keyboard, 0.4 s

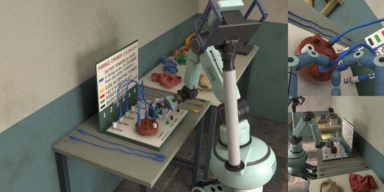R 59 923 1554, -84 30 -46, -54 -30 79, 26, tips 0 -21 132, 18 11 132, -18 10 132. Base. Camera 1048, 0 47 89, 100 0 0

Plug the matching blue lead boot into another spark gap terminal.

> d34 r31 w38 i9 q4 l4 x1 thumb 0 -3 2 index 4 3 4 middle -4 2 4
